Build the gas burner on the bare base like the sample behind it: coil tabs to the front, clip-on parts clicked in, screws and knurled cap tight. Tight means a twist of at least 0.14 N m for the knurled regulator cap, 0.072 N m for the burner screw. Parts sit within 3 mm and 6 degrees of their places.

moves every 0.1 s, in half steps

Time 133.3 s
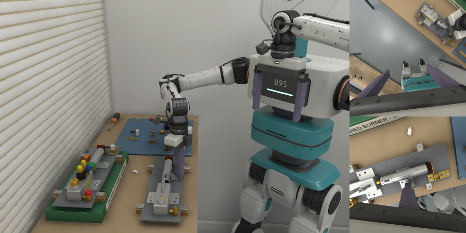C522 R502660503500600500538500593000e493596577 L575589474500600500435500576128e627535421

R500500500500384500500
R498500500500384500500
R500500500500384500500
R500500500500384500500e498488501
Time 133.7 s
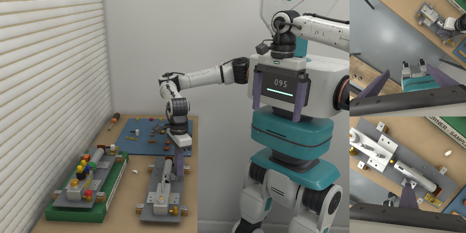C522 R502660503500600500454500589000e493594577 L575589474500600500435500576128e627535421

R500500500500384500500
R500500500500382500500
R500502500500382500500
R500502500500384500500e498488501
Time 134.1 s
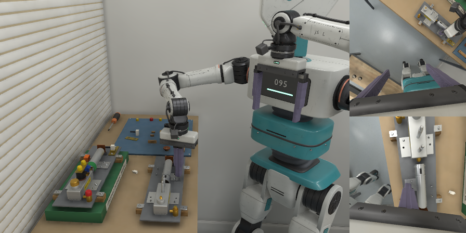C522 R502660503500600500402500521000e492593577 L575589474500600500435500576128e627535421

R500500500500384500500
R500500500500384500500
R500500500500384500500
R498500500500384500500
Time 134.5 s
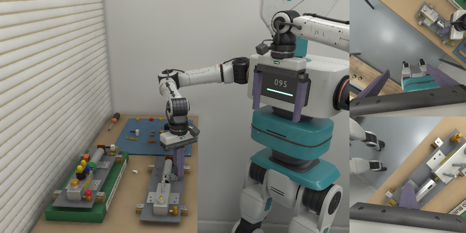C522 R502660503500600500421500439000e492591577 L575589474500600500435500576128e627535421

R498500500500382500500e498488500
R500500500500382500500
R502500500500384500500
R502502500500384500500
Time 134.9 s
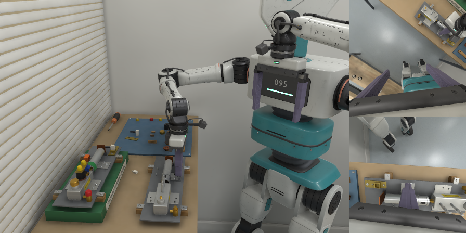C522 R502660503500600500496500400000e492589577 L575589474500600500435500576128e627535421

R500502500500384500500
R498500500498384500500e499492504
R500500500498384500500
R500500500500384500500
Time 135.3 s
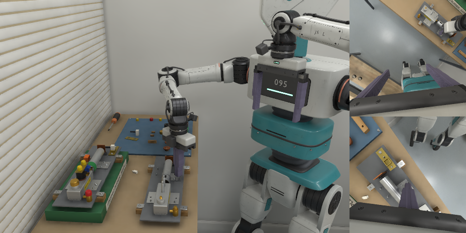C522 R502661503500600500574500432000e492588577 L575589474500600500435500576128e627535421

R500500500500394500500
R500502500500410500500e499488498
R500510500500450500500
R500516500500496500500
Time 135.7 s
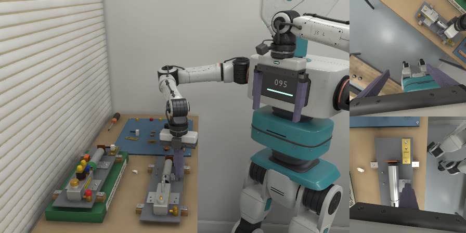C522 R502661503500600500597500477000e491586577 L575589474500600500435500576128e627536421

R500516500500542500500
R500516500500576500500
R500516500500600498500
R500516500500612498500
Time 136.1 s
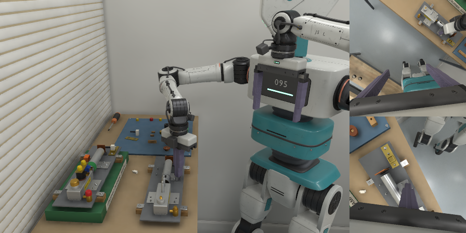C522 R502661503500600500569500428000e492588577 L575589474500600500435500576128e627536421

R500516500500618500500
R500516500500618500500
R500516500500618500500e501508504
R500516500500618500500e501508502
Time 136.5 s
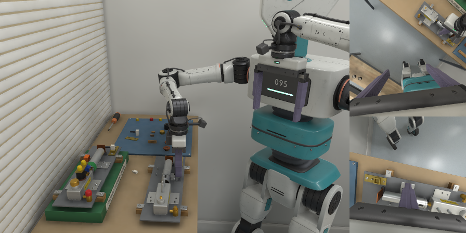C522 R502661503500600500490500401000e492590577 L575589474500600500435500576128e627535421

R500516500500618500500e502512500
R500516498500618498500e502514500
R500516498500618498500e502514500
R500516498500620500500e502514500
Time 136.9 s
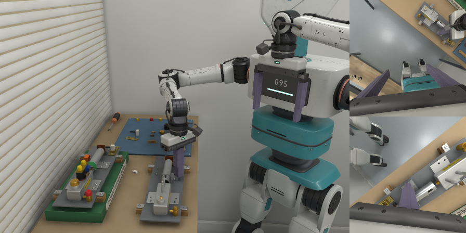C522 R502661503500600500418500443000e492591577 L575589474500600500435500576128e627535421

R500516498500620500500e502512500
R500516498498618500500
R500516498498618500500
R500516498500618500500
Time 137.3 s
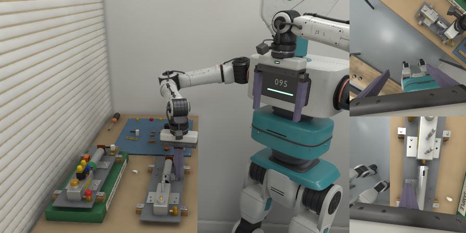C522 R502661503499600500404499526000e492593577 L575589474500600500435500576128e627535421

R500516498500618498500
R500516498499618498500e502510499
R499516498498618500500
R499516498500618500500
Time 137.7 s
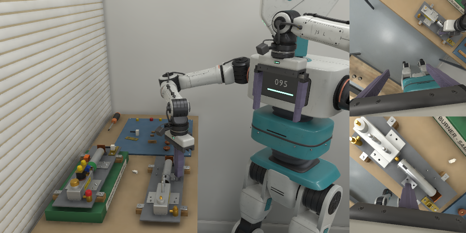C522 R502661503499600500457500590000e493594577 L575589474500600500435500576128e627535421

R498516500500620500500
R498516500498620500500
R498516500498618500500
R498516500500616500500e504514501
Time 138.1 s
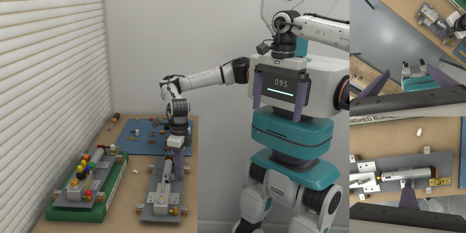C522 R502661503500600500541500591000e493598577 L575589474500600500435500576128e627535421

R500516500500608500500e502508500
R500516500500592500500
R500516500500556498500
R500516500500522498500
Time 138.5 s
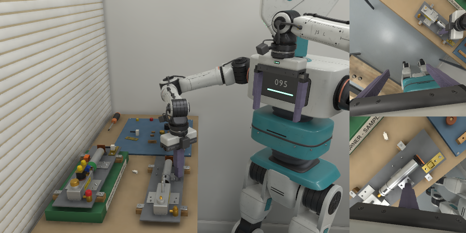C522 R502661503500600500582500558000e494599577 L575589474500600500435500576128e627536421

hold
R500516500500502500500
hold
R500514500
R500506500
R500496500500496500500
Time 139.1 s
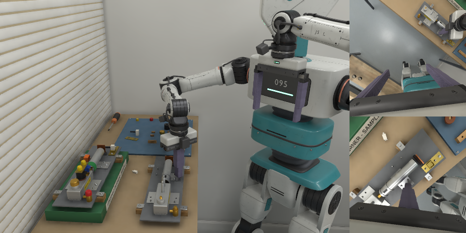C522 R502661503500600500582500557000e494599577 L575589474500600500435500576128e627536421

R500494500500464500500
R500496500500428500500
R500500500500402500500
R500502500500390500500
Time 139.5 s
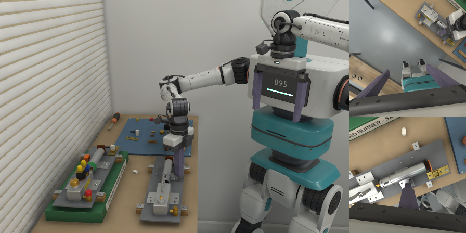C522 R502660503500600500547500588000e493598577 L575589474500600500435500576128e627535421

R500500500500384500500e497486503
R500500500500384500500
R500500500500384500500
R500502502500384500500
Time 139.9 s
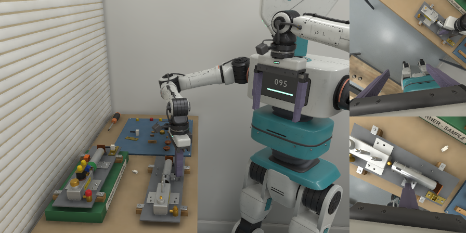C522 R502660503500600500464500593000e493595577 L575589474500600500435500576128e627535421

R500500500500382500500
R500500500500382500500e497484497
R500500500502384500500
R498500500502384500500
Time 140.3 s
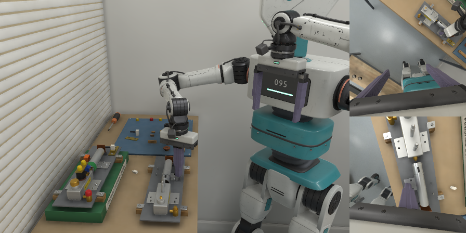C522 R502660503500600500405500532000e492593577 L575589474500600500435500576128e627536421

R500502500500384500500
R500500500500384500500
R500500500500384500500
R500500498500382500500e498488500
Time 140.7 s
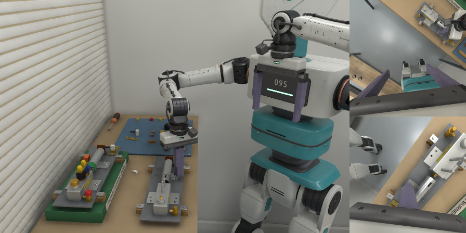C522 R502660503500600500415500448000e492592577 L575589474500600500435500576128e627535421

R500502500500382500500
R500500502500384500500
R500500500500384500500
R500500500500384500500
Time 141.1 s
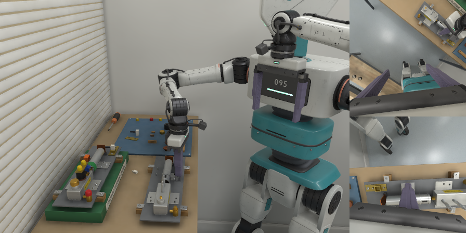C522 R502660503500600500485500401000e492590577 L575589474500600500435500576128e627535421

R500502500500384500500e498490500
R500500500500384500500
R500500500500384500500
R500500500500384500500
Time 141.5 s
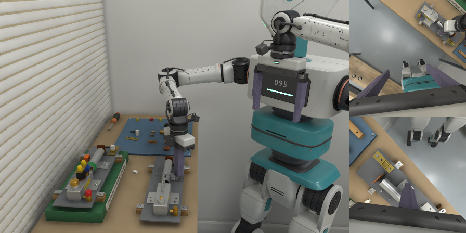C522 R502661503500600500566500425000e492589577 L575589474500600500435500576128e627536421

R500500500500394500500
R500502500500410500500e500492502
R500510500500450500500
R500516500500494500500
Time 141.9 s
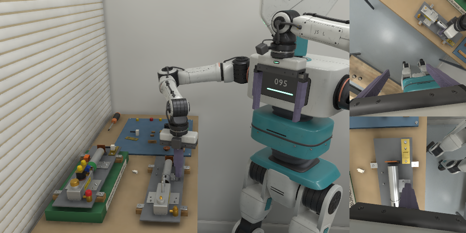C522 R502661503500600500597500477000e492588577 L575589474500600500435500576128e627535421

R500516500500538500500
R500516500500572498500
R500516500500594498500
R500516500500604500500e500506500
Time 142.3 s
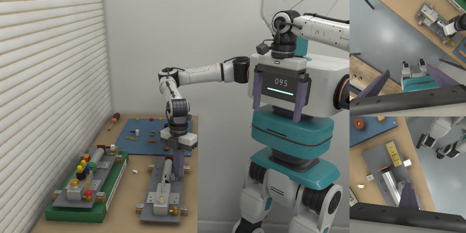C522 R502661503500600500578500438000e492589577 L575589474500600500435500576128e627535421

R500516500500608500500
R500516500500610500500
R500516500499612498500
R500516500498612500500
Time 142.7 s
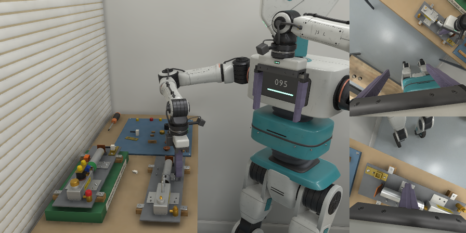C522 R502661503500600500510500400000e492590577 L575589474500600500435500576128e627536421

R500516498500610500500
R500516498500610498500e502512500
R500516498500610498500e501510502
R500516498500610500500e502510500
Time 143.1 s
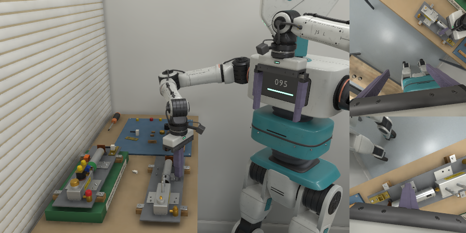C522 R502661503500600500435500424000e492592577 L575589474500600500435500576128e627535421

R500516498500610500500e502512500
R500516498500608500500e502514500
R500516498500600500500e502512500
R500516498498586500500
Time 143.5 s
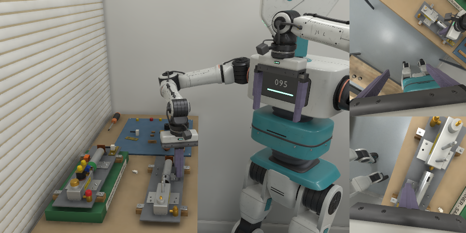C522 R502661503499600500400499492000e492593577 L575589474500600500435500576128e627536421

R500516498499554498500
hold
hold
hold
R500506498500502500515
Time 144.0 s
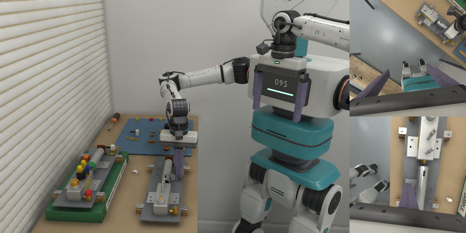C522 R502661503500600500401500515000e493594577 L575589474500600500435500576128e627535421

R500496498500500500500
R500494498500490500500
R500496500500484500500
R500498502500488500500
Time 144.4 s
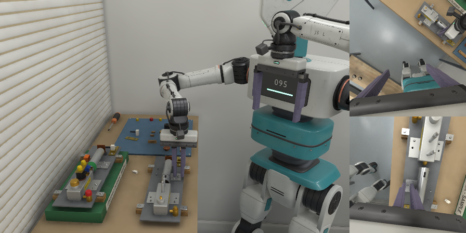C522 R502660503500600500400500508015e492593577 L575589474500600500435500576128e627535421

hold
hold
R500502500
R500506500
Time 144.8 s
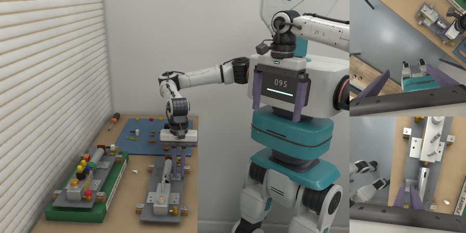C522 R502660503500600500400500506015e492593577 L575589474500600500435500576128e627535421

R500512500
R500516500
R500518500
hold
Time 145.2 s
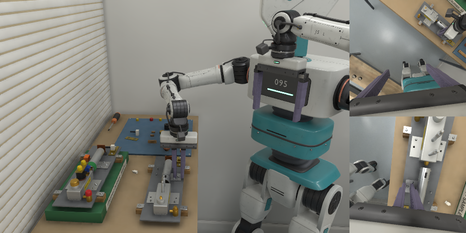C522 R502662503500600500400500506015e493594577 L575589474500600500435500576128e627535421

hold
R500514500
hold
R500514500500500500485
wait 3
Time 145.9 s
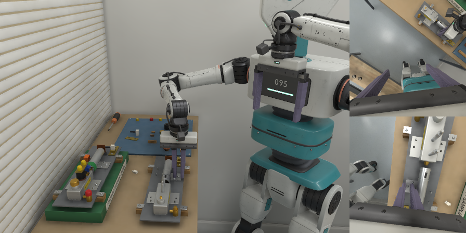C522 R502662503500600500400500506012e493594577 L575589474500600500435500576128e627535421

hold
R500514500
R500514500500506500500
R500514500500534500500
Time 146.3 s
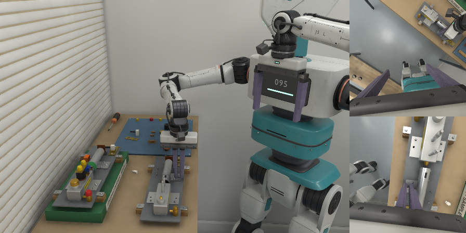C522 R502662503500600500400500508008e493594577 L575589474500600500435500576128e627535421

R500514500500564500500
R500514500500586500500
R500514500500598500500e502510500
R500514500500604500500e502508500
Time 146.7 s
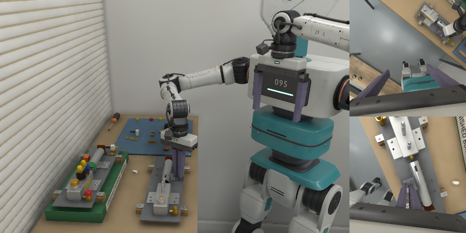C522 R502662503500600500421500561008e493596577 L575589474500600500435500576128e627536421

R500514500500606500500e502510499
R500514500500604500500
R500514500500604500500
R500514500500606500500
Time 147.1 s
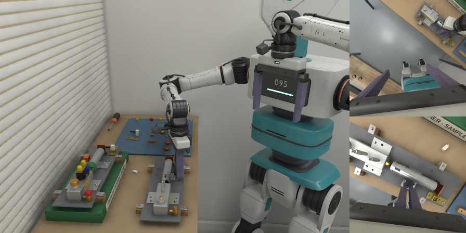C522 R502662503500600500485500599008e493598577 L575589474500600500435500576128e627536421

R500514500500604500500
R500514500500596500500
R500514500500582500500e502506500
R500514500500550500500e502504500
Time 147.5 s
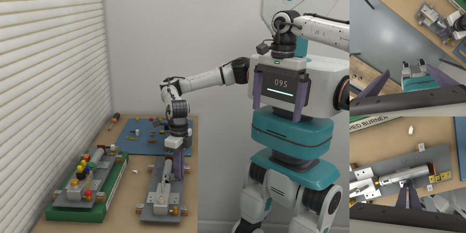C522 R502662503500600500551500586008e494600577 L575589474500600500435500576128e627535421

hold
hold
R500514500500502500500
R500514500500502500510
R500514500500502500507
